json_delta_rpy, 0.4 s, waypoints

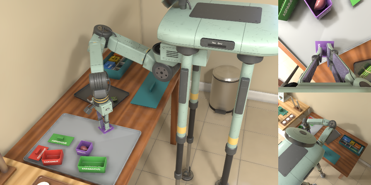R 418 318 77, 0 0 -100, 85 -52 0, 11. Base. Camera -110 1132 961, 32 -74 -60, -93 -36 -5

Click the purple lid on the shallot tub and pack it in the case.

{"arm": {"position": {"x": 20.6, "y": 38.0, "z": 8.4}, "rotation": {"roll": 0.3, "pitch": -0.4, "yaw": -34.0}, "grip": 0.00}, "base": {"forward": 0.0, "left": 0.1, "turn_left": 0.0}}
